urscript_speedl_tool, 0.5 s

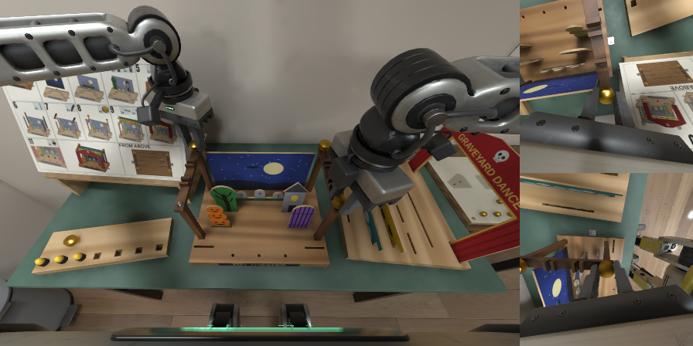R 149 307 175, 0 100 0, 27 0 -96, 26. L -150 305 325, 1 100 0, -92 0 39, 26. Base. Head 0 52. Camera 527, 0 79 61, 100 0 0

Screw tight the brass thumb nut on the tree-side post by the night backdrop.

speedl(in_tool([0.001, 0.000, 0.001, 0.00, 0.00, 0.15]), a=5) # right
rq_move(216) # right
speedl(in_tool([0.000, 0.000, 0.000, 0.00, 0.00, 0.13]), a=5) # left
rq_move(216) # left
set_base([0.000, 0.000, 0.000])
set_head([0.00, 0.00])
